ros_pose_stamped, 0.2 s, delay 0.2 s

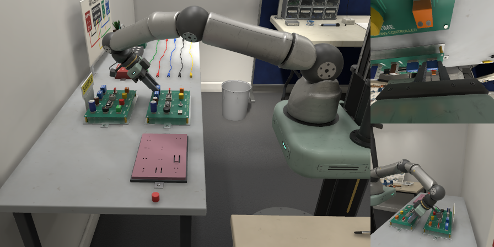R 549 -238 54, -64 -2 -77, 0 -100 2, 28. Base. Camera 409 906 559, 2 -87 -50, -100 -2 0
pose: {position: {x: 0.5486, y: -0.2379, z: 0.0539}, orientation: {x: 0.940, y: -0.004, z: -0.342, w: 0.010}}
gripper: {position: 0.0276}
base: {forward: 0.0000, left: 0.0000, turn_left: 0.000}

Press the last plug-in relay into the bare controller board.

pose: {position: {x: 0.5485, y: -0.2378, z: 0.0549}, orientation: {x: 0.940, y: 0.000, z: -0.342, w: 0.012}}
gripper: {position: 0.0426}
